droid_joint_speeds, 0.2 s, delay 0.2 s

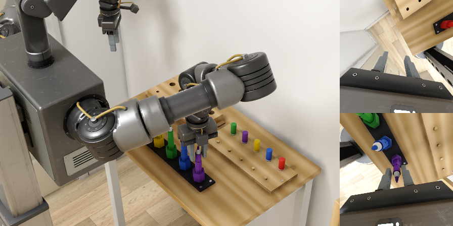R joints 108 26 -124 130 -60 -4 114, 399 -201 111, 0 0 -100, 96 -27 0, 28. L joints 124 48 -120 121 -75 16 117, 451 336 231, 1 0 -100, -68 -73 0, 45. Torso joints 717. Base. Camera -373 -1194 1316, 44 64 -64, 80 -59 -5

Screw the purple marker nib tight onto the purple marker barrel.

[0.01, -0.01, -0.04, -0.02, 0.04, 0.01, -2.23, 0.74, 0.00, 0.00, 0.00, 0.00, 0.00, 0.00, 0.00, 0.59, 0.001, 0.000, 0.000, 0.00]
